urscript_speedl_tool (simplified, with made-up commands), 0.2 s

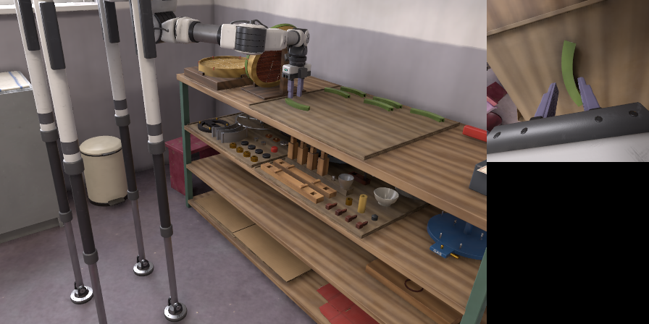R 216 484 1614, 0 100 0, 82 0 57, 36. Base. Camera 1365, 1 44 90, 100 -2 0

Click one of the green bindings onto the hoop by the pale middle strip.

speedl(in_tool([-0.009, 0.004, 0.081, 0.00, 0.00, 0.02]), a=5)
rq_move(172)
set_base([0.000, 0.000, 0.00])
